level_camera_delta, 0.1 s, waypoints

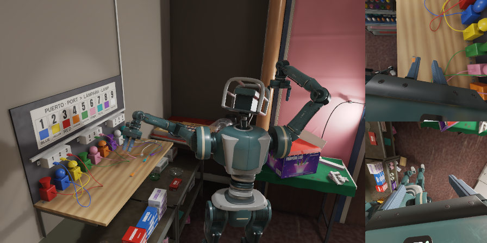R 598 413 1504, 0 100 0, 100 0 3, 110. L -328 667 1313, -30 82 -48, -84 1 54, 30. Base. Camera 827, 0 35 94, 100 0 0

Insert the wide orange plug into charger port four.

R500500500 L530546475500483500500 B500500500
